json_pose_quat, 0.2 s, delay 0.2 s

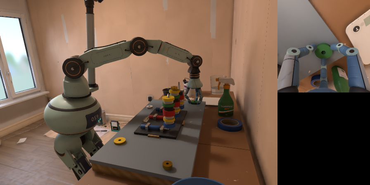R 588 323 825, 0 1 -100, 94 34 1, 43, tips 0 -30 146, 26 14 146, -26 15 146. Base. Camera 713 -818 1196, -39 88 -25, 92 38 -8
{"arm": {"position": [0.588, 0.323, 0.825], "rotation": [0.000, -0.574, -0.819, -0.004], "gripper": 0.043, "thumb": [0.000, -0.030, 0.146], "index": [0.026, 0.014, 0.146], "middle": [-0.026, 0.015, 0.146]}, "base": [0.000, 0.000, 0.000]}

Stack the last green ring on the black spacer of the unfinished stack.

{"arm": {"position": [0.587, 0.320, 0.845], "gripper": 0.028, "thumb": [0.000, -0.025, 0.145], "index": [0.019, 0.011, 0.144], "middle": [-0.018, 0.010, 0.144]}}
